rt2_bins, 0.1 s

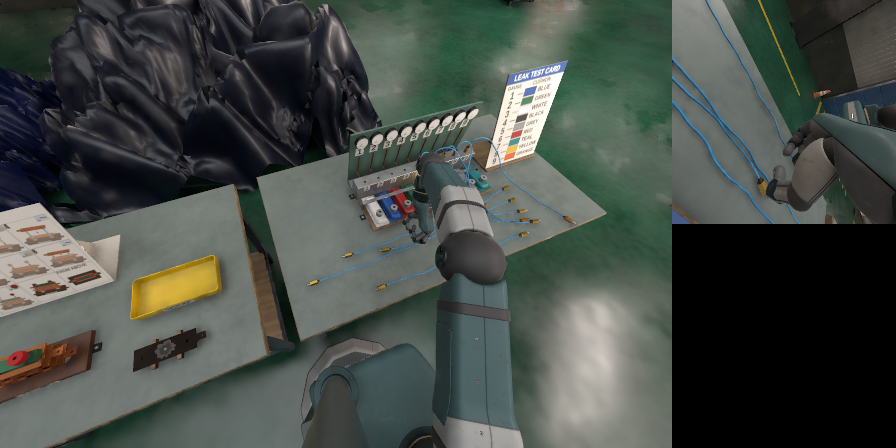R 312 484 886, -39 7 -92, 2 -100 -9, 9, tips 18 30 107, 18 64 108, 6 43 74. Base. Head 70 60. Camera -39 236 1565, 17 47 -87, 94 -34 0

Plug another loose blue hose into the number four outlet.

0 128 128 128 128 128 128 231 128 128 128 128 128 128 128 128 128 111 128 128 128 128
